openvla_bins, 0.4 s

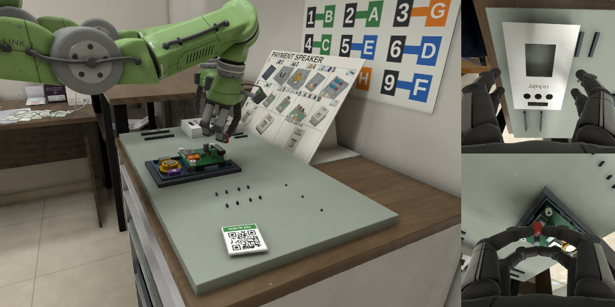R -29 -38 737, -18 88 44, -40 34 -85, 9, tips 18 -12 130, 18 12 131, -18 6 131, -18 -6 130. L -67 -124 1004, -1 93 36, 43 33 -84, 122, tips 19 69 147, 18 -69 147, -18 -69 147, -18 69 147. Base. Camera 1184, 1 -93 -36

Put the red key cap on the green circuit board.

102 133 132 128 115 124 0 128 128 128 128 128 128 128 128 128 128 128 128 128 128 128 128 128 128 248 128 128 128 128 128 128 128 128 128 128 128 128 128 128 128
